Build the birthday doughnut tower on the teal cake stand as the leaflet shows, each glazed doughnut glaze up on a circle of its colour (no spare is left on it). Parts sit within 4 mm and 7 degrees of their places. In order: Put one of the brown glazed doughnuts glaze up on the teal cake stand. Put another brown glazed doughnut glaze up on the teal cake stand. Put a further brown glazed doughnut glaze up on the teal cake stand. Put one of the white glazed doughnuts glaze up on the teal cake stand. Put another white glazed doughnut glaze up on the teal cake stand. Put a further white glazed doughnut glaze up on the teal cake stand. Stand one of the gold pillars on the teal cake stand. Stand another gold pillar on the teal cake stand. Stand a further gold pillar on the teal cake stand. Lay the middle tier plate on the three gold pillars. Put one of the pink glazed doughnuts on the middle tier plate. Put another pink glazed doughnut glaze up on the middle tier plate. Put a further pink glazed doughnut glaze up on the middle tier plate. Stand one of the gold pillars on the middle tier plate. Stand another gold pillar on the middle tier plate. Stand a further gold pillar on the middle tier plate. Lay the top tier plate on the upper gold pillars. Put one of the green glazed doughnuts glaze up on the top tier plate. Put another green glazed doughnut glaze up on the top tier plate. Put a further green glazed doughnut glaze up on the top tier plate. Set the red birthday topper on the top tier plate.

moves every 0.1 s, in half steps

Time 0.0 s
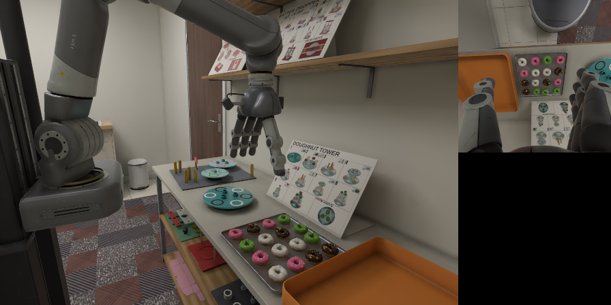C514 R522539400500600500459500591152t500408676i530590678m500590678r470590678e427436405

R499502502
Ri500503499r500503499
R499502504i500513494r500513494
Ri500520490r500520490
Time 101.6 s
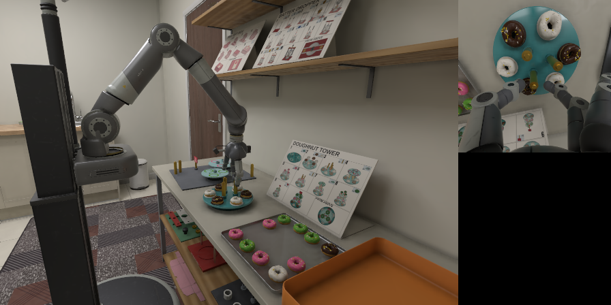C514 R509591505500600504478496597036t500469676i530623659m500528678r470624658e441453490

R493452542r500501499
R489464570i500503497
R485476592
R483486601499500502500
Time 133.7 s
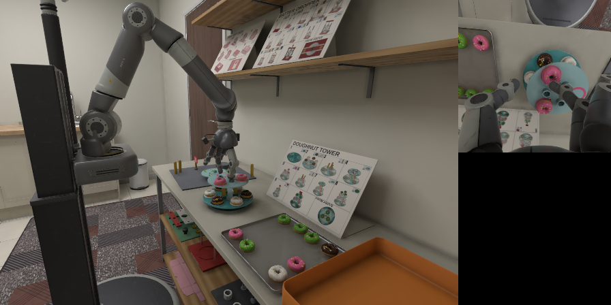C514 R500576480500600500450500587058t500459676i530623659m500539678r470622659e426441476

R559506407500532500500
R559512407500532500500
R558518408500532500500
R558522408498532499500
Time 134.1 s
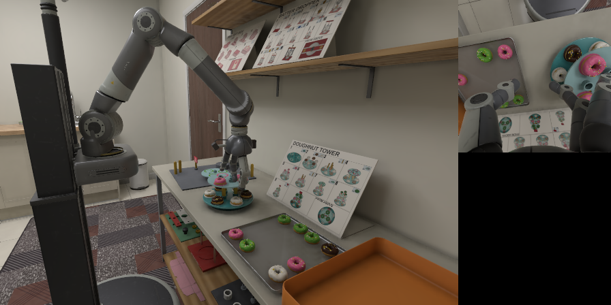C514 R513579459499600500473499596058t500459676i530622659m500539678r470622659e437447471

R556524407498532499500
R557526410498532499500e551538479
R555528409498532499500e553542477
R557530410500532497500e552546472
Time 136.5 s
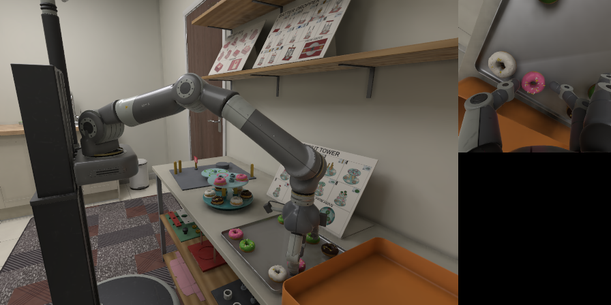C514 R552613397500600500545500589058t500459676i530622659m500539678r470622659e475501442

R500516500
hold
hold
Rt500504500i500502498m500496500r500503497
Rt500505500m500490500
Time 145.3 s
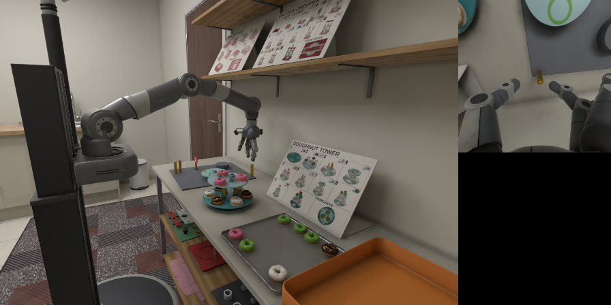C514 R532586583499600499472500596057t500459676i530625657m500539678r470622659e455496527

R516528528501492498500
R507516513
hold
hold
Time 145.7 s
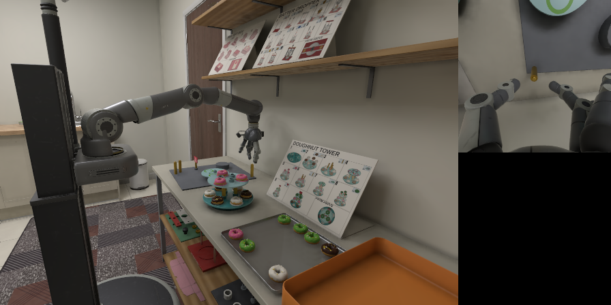C514 R534590587500600499468500595057t500459676i530625657m500539678r470622659e457504528

R500502500
R500504500t500503500m500497500r500502498
R501516498t500510500m500489500
R501530498t500503499i500498502m500496499r500501499
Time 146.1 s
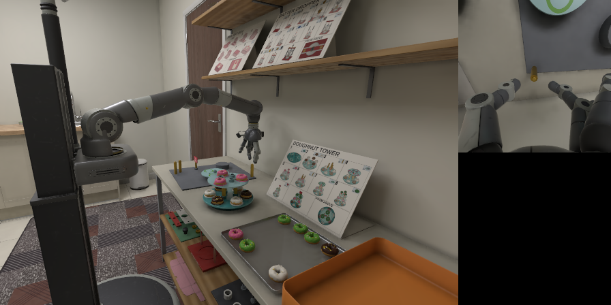C514 R534591587500600500468500595052t500461676i530625657m500536678r470622660e457504528

R500544500t500502500i500500499m500499500r500503497
R500550500t500502500m500500501
R498546499t500504500i500499501m500495500r500502498
R498536499t500502500i500503497m500498500r500504497
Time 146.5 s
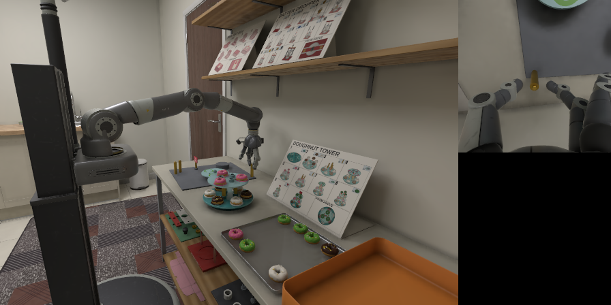C514 R534601586500600500468500595044t500465676i530621661m500533678r470621661e458509529

R500520500t500501500m500498499
Rt500503499i500501499m500496499r500501499
Rt500501500i500503497m500499500r500502498
R500502500t500502500i500502498m500497500r500498502
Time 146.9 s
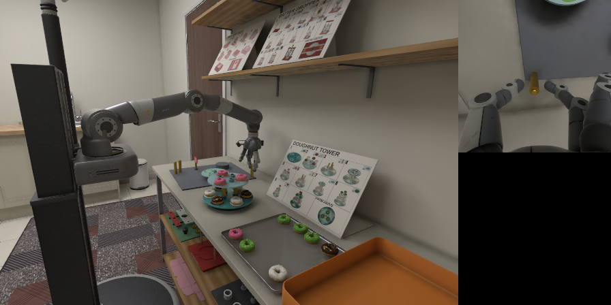C514 R534603587500600500468500595039t500467675i530621661m500529677r470623658e458510529

Ri500504496m500499501r500502499
Rt500510501m500491501
Rt500511500m500489500
Rt500512500m500488500
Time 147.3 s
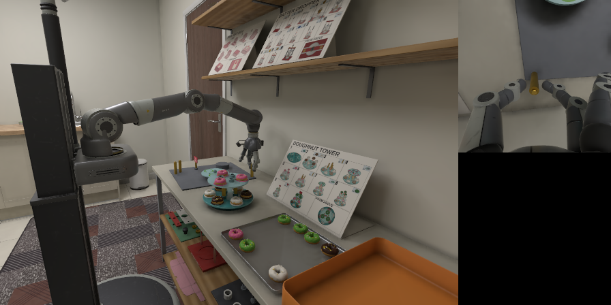C514 R534603587500600500468500595026t500474676i530620661m500523678r470624658e458510529

Rt500502499m500498499
Rt500504499i500503497m500494498r500499500
Rt500507498i500499500m500488496r500496504
Rt500510497i500495504m500485495r500492507
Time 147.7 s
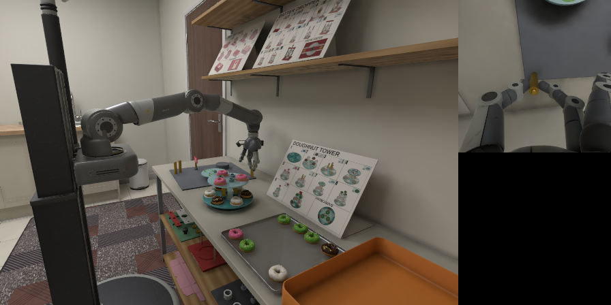C514 R534603587500600500468500595014t500479675i530618663m500516677r470621661e458510529

Ri500494505r500492506
Rt500509497i500495503r500491506
R500500500i500497502r500493505
R500488500i500497502m500487495r500492505
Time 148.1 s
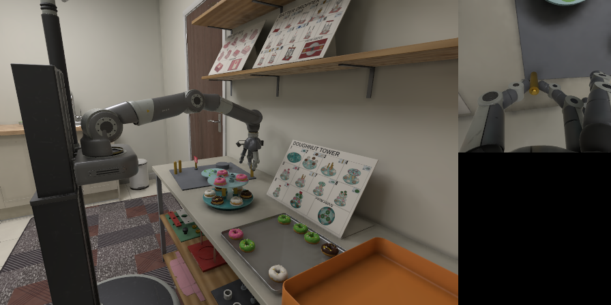C514 R534603587500600500468500595013t500480675i530610668m500516677r470611667e458510529

R498472499i500493504r500492505
R496460489i500495503r500493504
R491452478i500496502r500494503e485436491
R483450457502500501500i500496502r500495502e476408482
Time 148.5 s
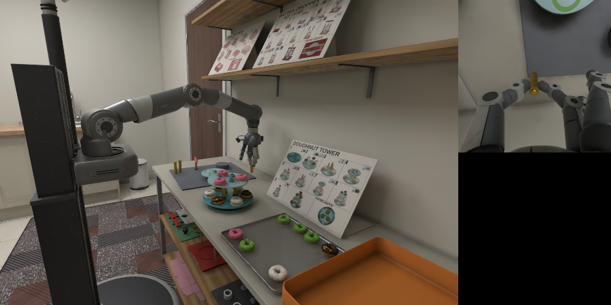C514 R533595584500600500469500595013t500480675i530605672m500516677r470603673e456501528

R475448438i500495502r500495502
R470448421i500495502r500495502
R466452413502500501500i500495502r500496502
R466456410i500495502
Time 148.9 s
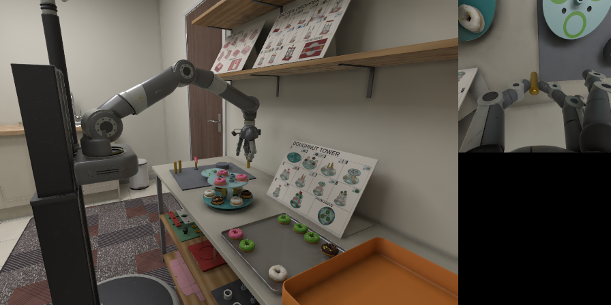C514 R527583568500600502468498595013t500480675i530599674m500516677r470597675e449477519

R467458409
R466460410
R465462408500500503500
R465464408
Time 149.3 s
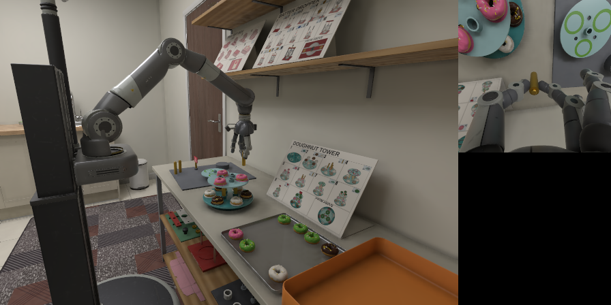C514 R519574548500600503468497595013t500480675i530595676m500516677r470595676e441460507

R466466406
R464468406
R464472406500500503500
R467478409
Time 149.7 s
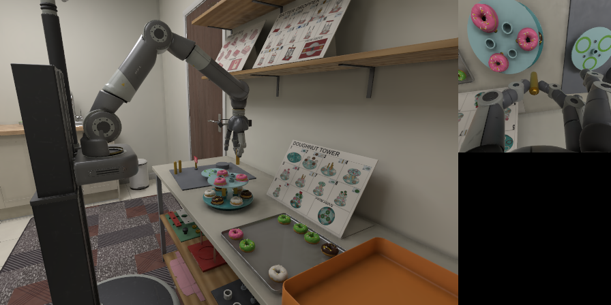C514 R511567528499600504468496595013t500480675i530595676m500516677r470595676e432448494

R469486416
R478500437
R487514462
R496528482
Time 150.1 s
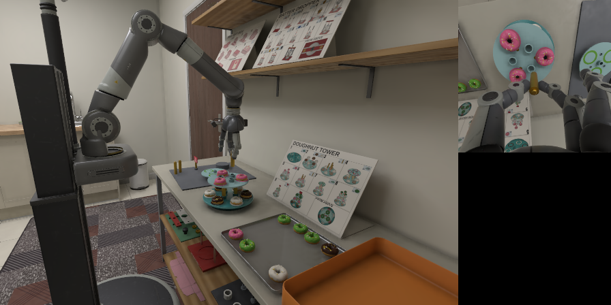C514 R506566514499600504468496595013t500480675i530595676m500516677r470595676e427444487

R499534494e507508510
R500524500
hold
hold
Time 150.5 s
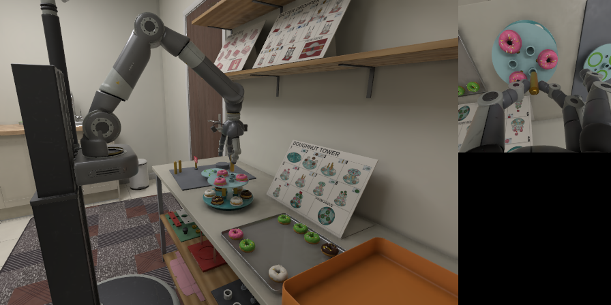C514 R505570513498600504468496595013t500480675i530595676m500516677r470595676e429445489

hold
R501508498
R502516497
R501518496
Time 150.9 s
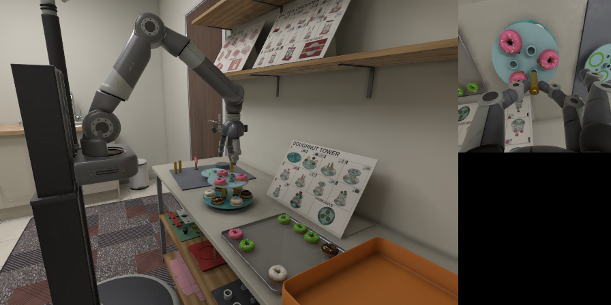C514 R506572512498600504468496595013t500480675i530595676m500516677r470595676e430446489

R501516498
R500514500
R500514500
hold
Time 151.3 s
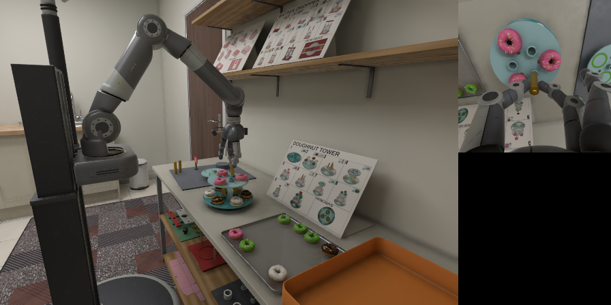C514 R506574512498600503468496595013t500480675i530595676m500516677r470595676e431446490

hold
hold
R500508500
R500514500
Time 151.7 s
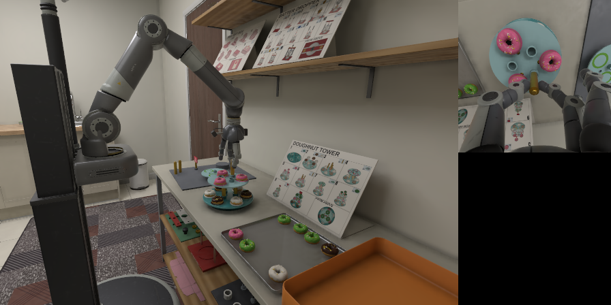C514 R506576512498600504468496595013t500480675i530595676m500516677r470595676e432447490

R500516500
R498514499
hold
hold
